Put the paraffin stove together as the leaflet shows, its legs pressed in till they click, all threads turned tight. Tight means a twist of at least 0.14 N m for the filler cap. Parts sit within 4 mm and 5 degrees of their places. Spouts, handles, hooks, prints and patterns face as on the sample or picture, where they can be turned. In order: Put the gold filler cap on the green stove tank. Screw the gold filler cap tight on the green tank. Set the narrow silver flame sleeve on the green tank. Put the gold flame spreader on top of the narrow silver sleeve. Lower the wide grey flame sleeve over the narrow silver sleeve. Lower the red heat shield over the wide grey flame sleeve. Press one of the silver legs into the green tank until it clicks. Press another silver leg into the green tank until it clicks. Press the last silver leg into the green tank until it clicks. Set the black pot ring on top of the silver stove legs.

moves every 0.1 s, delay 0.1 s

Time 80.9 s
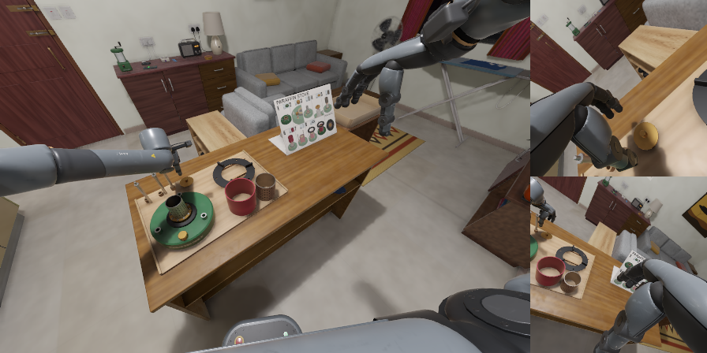C546 R545539333500600501463499593096t517487622i529606623m506607625r482607621e618538270 L402628386500600499554499416067t517495624i527412625m506411625r487459567e393540285

L498534507500493500500e519524514
L499526502
L500518501
L500511500
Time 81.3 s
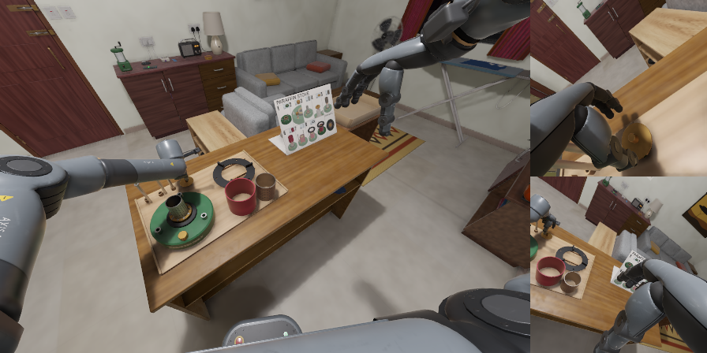C546 R545539333500600501463499593096t517487622i529606623m506607625r482607621e618538270 L401642390500600499563499423067t517495624i527412625m506411625r487459567e401551292

L500504500
hold
hold
L501503499501500500500t500499500m500502500
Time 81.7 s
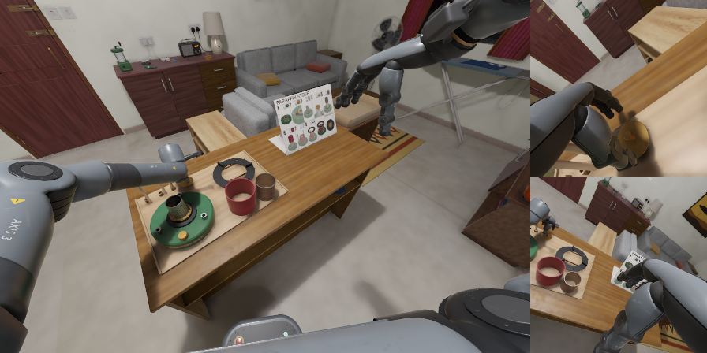C546 R545539333500600501463499593096t517487622i529606623m506607625r482607621e618538270 L400645390500600499563500423067t517495624i527412625m506411625r487459567e402553292

L502508498t500496500i500503500m500505500
L501511498
L500511499t500496500i500503500m500505500
L500509500t500496500i500504500m500505500
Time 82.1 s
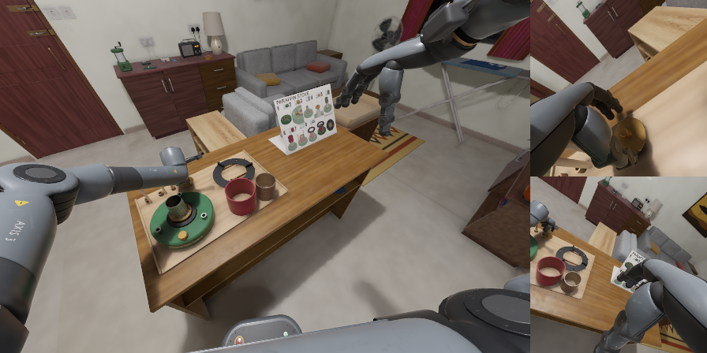C546 R545539333500600501463499593096t517487622i529606623m506607625r482607621e618538270 L401648390500600500563500423062t517493624i527414625m506415625r487459567e402555292

L500506500t500496500m500505500
Lt500496500i500504500m500505500
Lt500496500i500504500m500505500
Lt500496500i500504500m500505500
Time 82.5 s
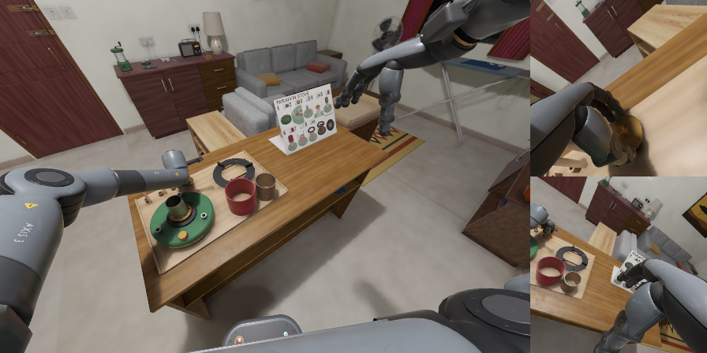C546 R545539333500600501463499593096t517487622i529606623m506607625r482607621e618538270 L401651390500600500563500423053t517488624i527417625m506421625r487459567e403557292

L500500500t500496500i500505500m500505500
Lt500496500i500505500m500505500
Lt500496500i499506500m500505500
Lt500496500i499506500m500505500
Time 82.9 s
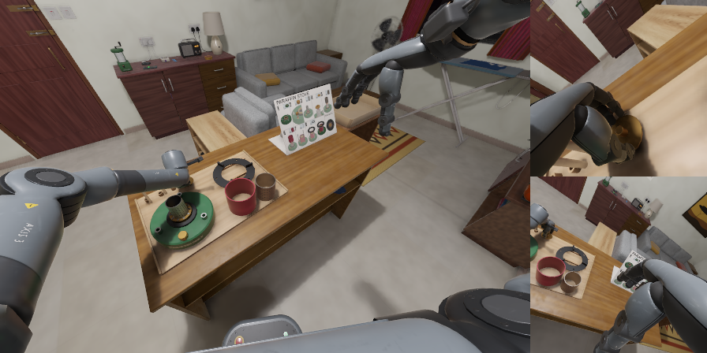C546 R545539333500600501463499593096t517487622i529606623m506607625r482607621e618538270 L401651390500600500563500423043t517484624i526423625m506427625r487459567e403557292

Lt500496500i499506500m500505500
Lt500496500i499506500m500505500
Lt500495500i499507500m500505500
Lt500495500i499507500m500505500
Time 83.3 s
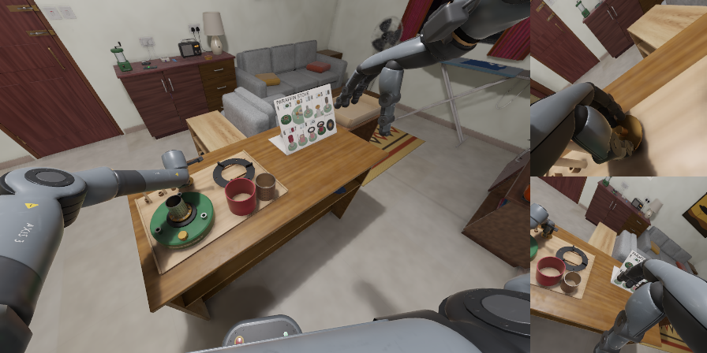C546 R545539333500600501463499593096t517487622i529606623m506607625r482607621e618538270 L401651390500600500563500423032t517480624i526430625m506433625r487459567e403557292

Lt500495500i499507500m500505500
Lt500495500i499507500m500505500
Lt500495500i499507500m500506500
Lt500495500i499507500m500506500
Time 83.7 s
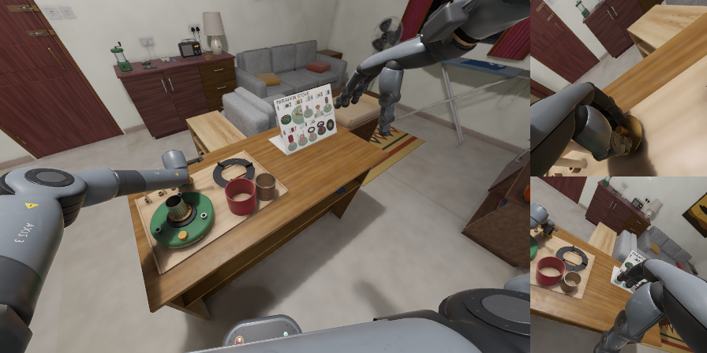C546 R545539333500600501463499593096t517487622i529606623m506607625r482607621e618538270 L401651390500600500563500423019t517474624i525438625m506439625r487459567e403557292

Lt500494500i499507500m500506500
Lt499494500i499506499m500506500
Lt500498499i500503499m500501499
Lt500492498i500505498m500503498r500500499
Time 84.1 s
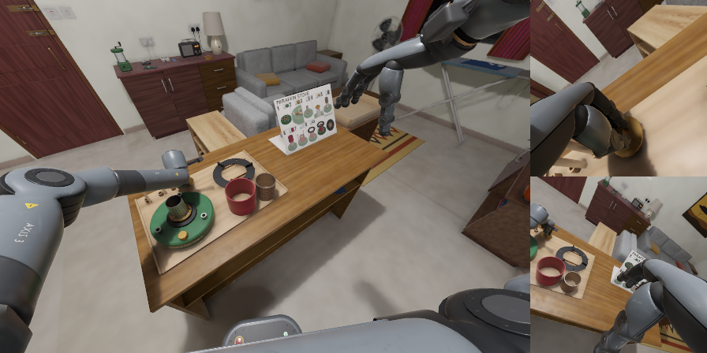C546 R545539333500600501463499593096t517487622i529606623m506607625r482607621e618538270 L401651390500600500563500423008t517470624i524445626m506445625r487459567e403557292

Lt502486495i499507497m500505496r500500497
Lt502483494i499508496m500507496
Lt502484495r500500497
L500498500t502484495i499509497m500509496r500500497
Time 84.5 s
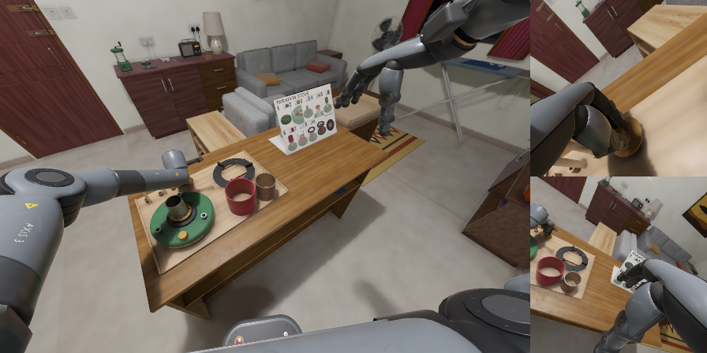C546 R545539333500600501463499593096t517487622i529606623m506607625r482607621e618538270 L401651390500600500563500423006t517468623i524446625m506445624r487459564e403557292

L500492500
L501483499r500500497
L503472496e490476496
L506462493500501500500r500500497
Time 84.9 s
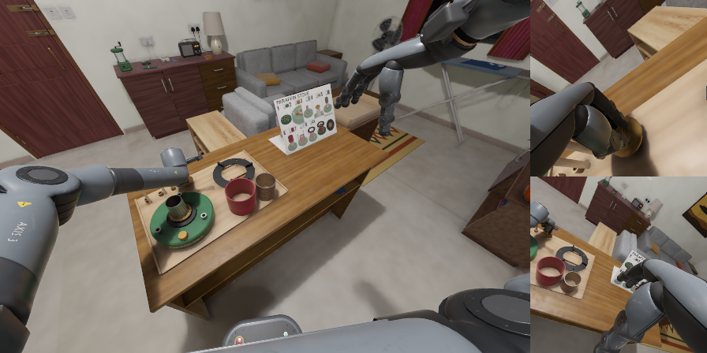C546 R545539333500600501463499593096t517487622i529606623m506607625r482607621e618538270 L401648389500600500563500423005t517468623i524447625m506445624r487459561e402555292

L511456488500503500500
L515456483500504500500
L518459477499505500500r500499498e482469482
L519463472499506500500e483470480
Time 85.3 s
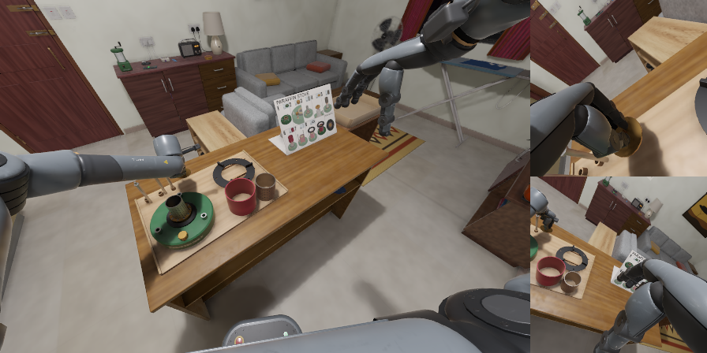C546 R545539333500600500463499593096t517487622i529606623m506607625r482607621e618538270 L406630385499600501561501420005t517468623i524447625m506445624r487459558e394541287

L519467466499507500500e482473476
L518472462499508500500r500499499e481477472
L515477457499509500500
L512482454499509500500
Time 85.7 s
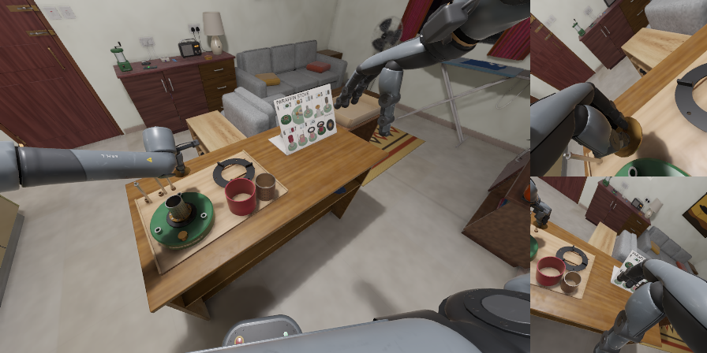C546 R545539333500600500463499593096t517487622i529606623m506607625r482607621e618538270 L414615371499600501552501415005t517468623i524447625m506445624r487458557e386529276

L508487451499509500500
L503493451499509499500
L499500455499508499500
L496506463499506500500e489499468
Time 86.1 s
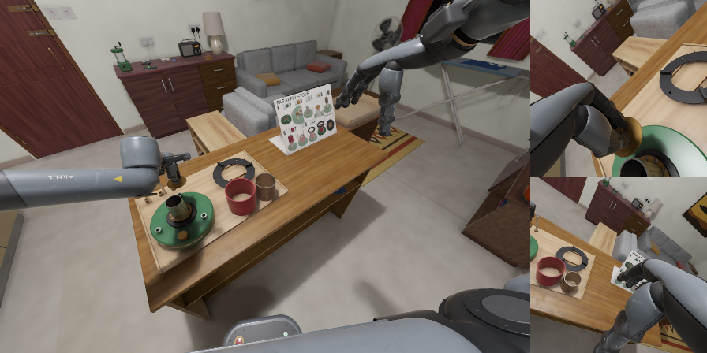C546 R545539333500600500463499593096t517487622i529606623m506607625r482607621e618538270 L418609350499600501540501408005t517468623i524447625m506445624r486458556e377526259

L496511476499504500500e494500481
L498513488
L499509496499501500500
hold
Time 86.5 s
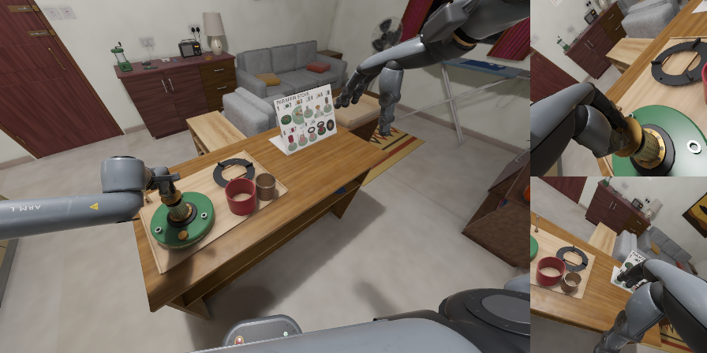C546 R545539333500600501463499593096t517487622i529606623m506607625r482607621e618538271 L417613339500600500534500406005t517468623i524447625m506445624r486458556e374526250

hold
hold
hold
L500501501
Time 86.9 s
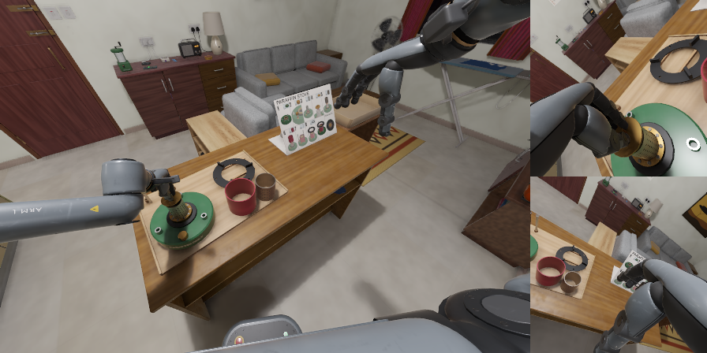C546 R545539333500600501463499593096t517487622i529606623m506607625r482607621e618538270 L417614338499600500533500406005t517468623i524447625m506445624r486458556e374527250

L500503502
L500504502
L500505501
L500505500
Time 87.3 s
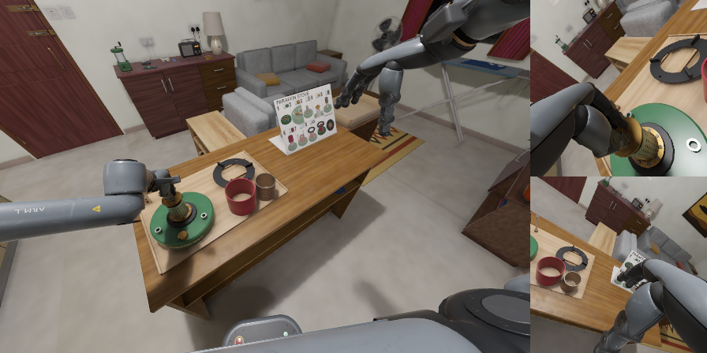C546 R545539333500600501463499593096t517487622i529606623m506607625r482607621e618538270 L417615339499600500533500406005t517468623i524447625m506445624r486458556e374527251

L500505499
L500504499
L500504500
L500505500
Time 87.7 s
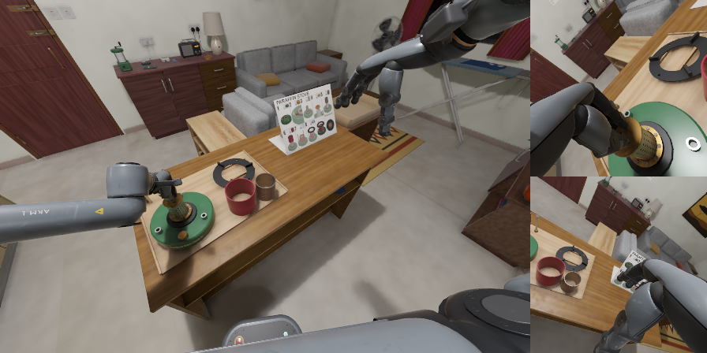C546 R545539333500600501463499593096t517487622i529606623m506607625r482607621e618538270 L417617339499600500533500406005t517468623i524447625m506445624r486458556e374528252

L500505500
hold
L500500500
L500500500
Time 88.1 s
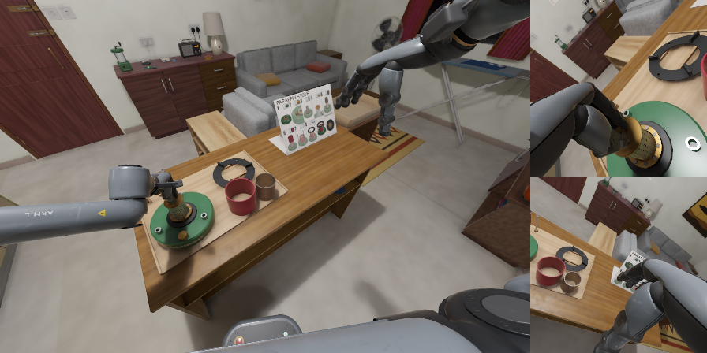C546 R545539333500600501463499593096t517487622i529606623m506607625r482607621e618538271 L417618339499600500533500406005t517468623i524447625m506446624r486458556e374528252

hold
hold
hold
hold
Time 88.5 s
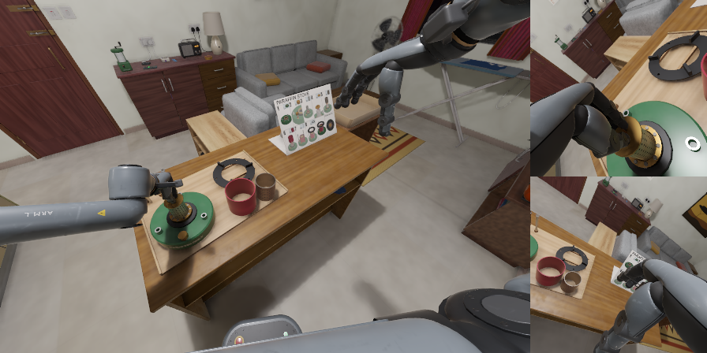C546 R545539333500600501463499593096t517487622i529606623m506607625r482607621e618538270 L417618339499600500533500406005t517468623i524447625m506446624r486458556e374528252

L500499500t502486496i499507497m500507497
Lt501494499i500503499m500503499
L500499500t500501500i500499500m500499500
L500497500t500501500i500499500
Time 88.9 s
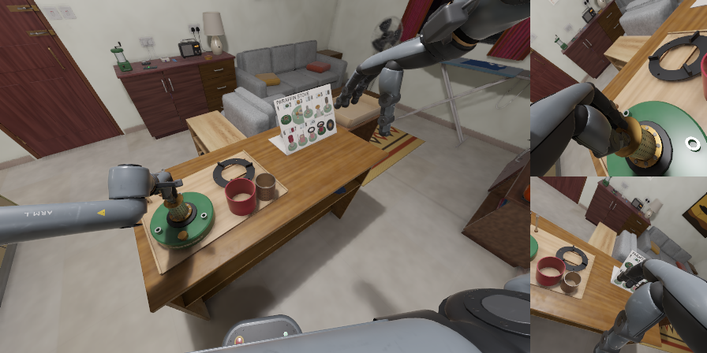C546 R545539333500600501463499593096t517487622i529606623m506607625r482607621e618538270 L417618339499600500533500406006t517468623i524447625m506445625r486458556e374528252

L500491500t500501500i500498500m500498500
L503484501t500502500i500498500m500498500
L517483507500503499500t500504500i500495500m500495500r500500501
L532487513500505500500t500510500i501485500m500487500r500501505
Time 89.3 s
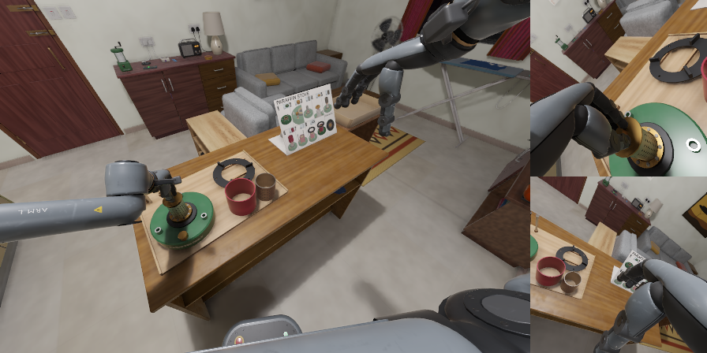C546 R545539333500600501463499593096t517487622i529606623m506607625r482607621e618538270 L417614339499600500533500406010t517470624i524445625m506443625r486458556e374527251

L542494518500506500500t500514500i501484500m500483500
L547499521500507500500t500516500i502482500m500481500r500501505e519497540
L548502521500508500500t500517500i502481500m500482500r500501505
L548504520500508500500t500518500i502480500m500482500r500501505
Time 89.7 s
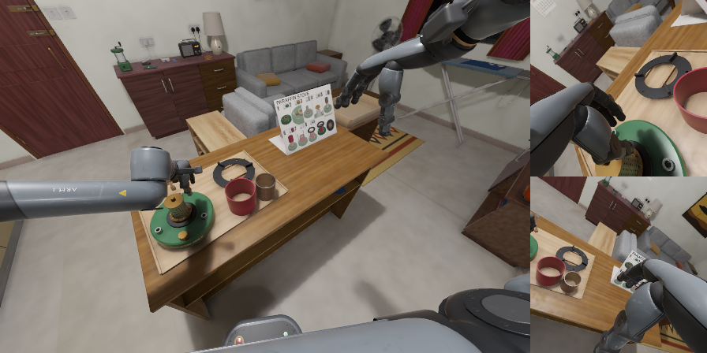C546 R545539333500600501463499593096t517487622i529606623m506607625r482607621e618538270 L434611347500600500525500403039t517483624i526429625m506427625r487459561e380526264

L547506520500507500500t500519500i502480500m500482500
L547507520500507500500t500518498i502482499m500482499
L547508520500508500500t500513498i502484498m500483500r500500501e531506533
L547509520500508499500e533506530
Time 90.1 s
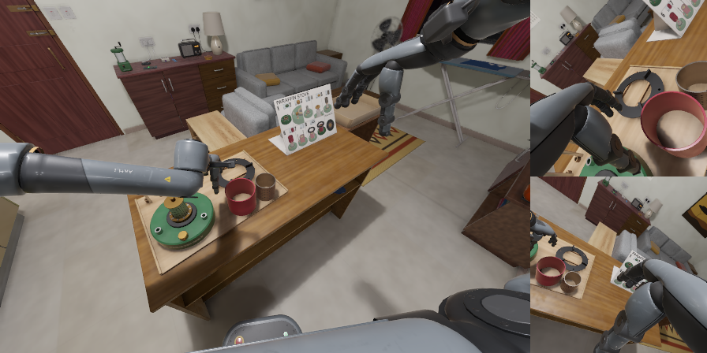C546 R545539333500600501463499593096t517487622i529606623m506607625r482607621e618538270 L455613356499600499513499401085t517506624i528404625m506404625r487460566e391529282

L547510520501508499500m500494500e535509528
L547511520501507500500
L546512520501507500500
L545514519500507499500
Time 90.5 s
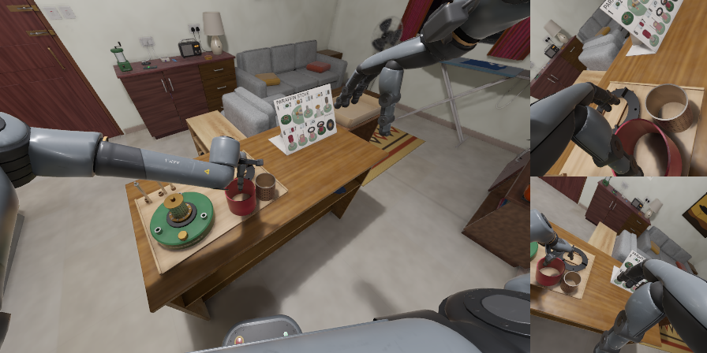C546 R545539333500600501463499593096t517487622i529606623m506607625r482607621e618538270 L476618365499600499502499400096t517512622i529394623m506393625r487460567e407533294

L539516517500506499500
L531517514501505500500e529516511
L519517509501503500500e522511507
L509515504e510509503
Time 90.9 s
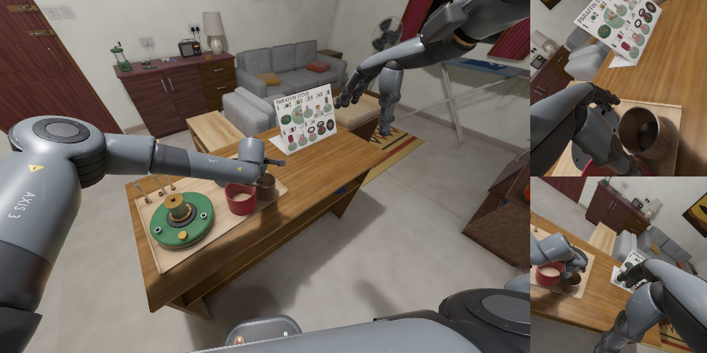C546 R545539333500600501463499593096t517487622i529606623m506607625r482607621e618538270 L494625373500600498492498400096t517513622i529394623m506393625r487460567e422540302

L502508501501501499500
hold
hold
hold
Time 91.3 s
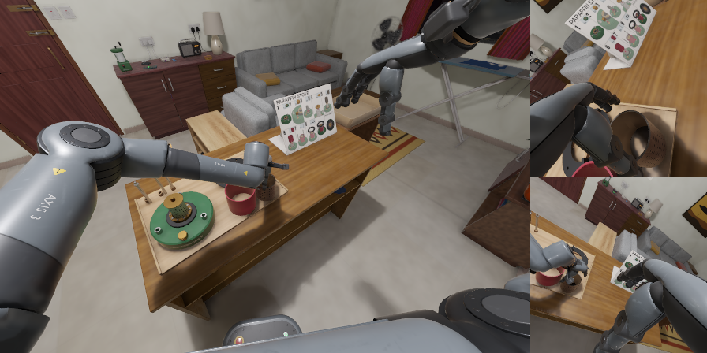C546 R545539333500600501463499593096t517487622i529606623m506607625r482607621e618538270 L496629374500600499490499400096t517513622i529394623m506393625r487460567e425543303

hold
hold
hold
hold
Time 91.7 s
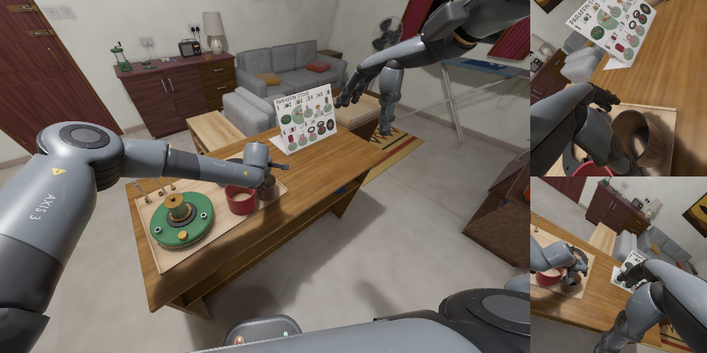C546 R545539333500600501463499593096t517487622i529606623m506607625r482607621e618538270 L496629374500600499490499400096t517513622i529394623m506393625r487460567e425543303

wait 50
L499504501500500501500
L499508501
L500512501
L500514500
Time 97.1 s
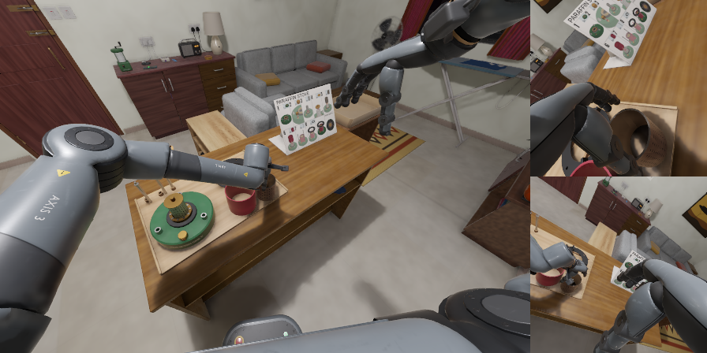C546 R545539333500600501463499593096t517487622i529606623m506607625r482607621e618538270 L496631374499600499490499400096t517513622i529394623m506393625r487460567e425544303

L500512500501499500500
L500508500
L500504499500500500500
hold
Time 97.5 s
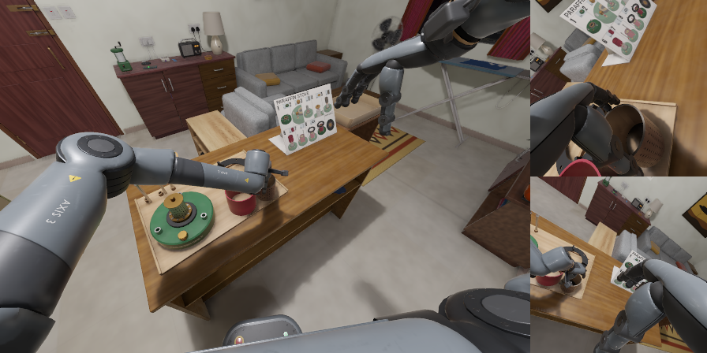C546 R545539333500600501463499593096t517487622i529606623m506607625r482607621e618538270 L496636374499600500491500400096t517513622i529394623m506393625r487460567e426548303

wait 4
L500500500t500497501i500502501
L500501500t500489502i499509502m500505500
L500502500i499507502
hold
Lt500499500i500496499m500504500
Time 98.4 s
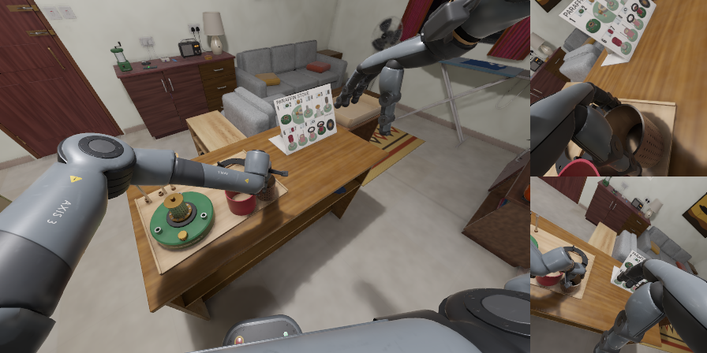C546 R545539333500600501463499593096t517487622i529606623m506607625r482607621e618538270 L496636375499600500491500400091t517506623i528401626m506397625r487460567e426548303

Lm500504500
Lt500499501m500504500
Lm500505500
Lm500505500
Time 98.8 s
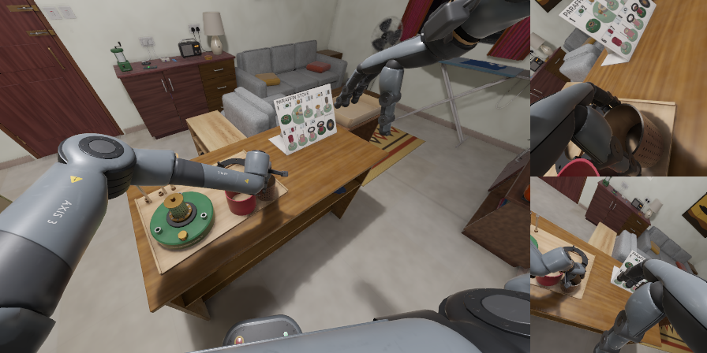C546 R545539333500600501463499593096t517487622i529606623m506607625r482607621e618538270 L496636374499600500491500400090t517506623i529397625m506401625r487460567e426548303

Lm500505500
Lt500496501i500501501m500501500
Lt500489502i500505501m500503500r500500498
Lt501483503i500507502m500506500r500500497
Lt500484502i500506502m500508500
Li500506502m500510500r500500497
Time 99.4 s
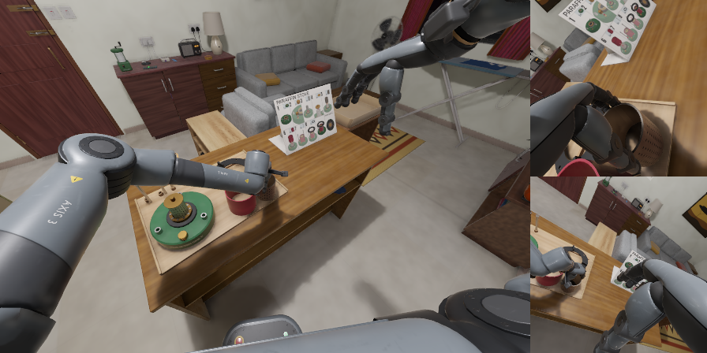C546 R545539333500600501463499593096t517487622i529606623m506607625r482607621e618538270 L496636374499600500491500400085t517503624i528400625m506403625r487460565e426548303

Lr500500497
Li500508502
L500499500r500500497
L500492500
